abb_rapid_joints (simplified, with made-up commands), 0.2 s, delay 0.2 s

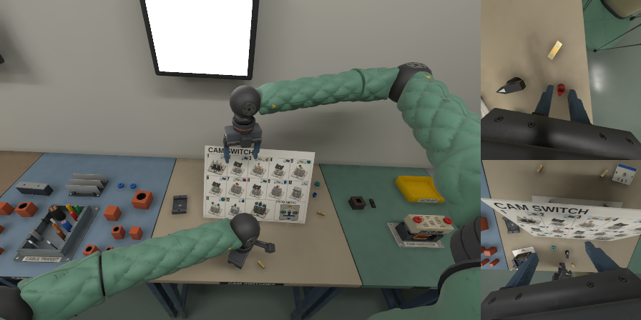R joints 91 62 -96 122 -92 86 -91, 649 -298 1172, 0 0 -100, -50 -87 0, 90. L joints 72 14 -109 116 -117 78 128, 468 -136 911, 0 0 -100, -34 94 0, 29. Torso joints 874. Base. Camera 274 112 1681, 49 -54 -69, -70 -71 5
T_ROB_R: MoveAbsJ [91.3,62.4,-95.9,121.9,-92.3,85.5,-90.7], v10, fine, tool0;
T_ROB_R: g_MoveTo 90.2;
T_ROB_L: MoveAbsJ [71.7,14.0,-108.8,115.6,-116.9,77.9,127.6], v10, fine, tool0;
T_ROB_L: g_MoveTo 29.3;
Set_torso [874.1];
Set_base [0.0,0.0,0.0];

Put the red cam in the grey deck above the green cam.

T_ROB_L: MoveAbsJ [70.9,13.9,-109.4,114.6,-117.9,77.2,126.8], v20, fine, tool0;
Set_base [0.0,0.1,0.0];
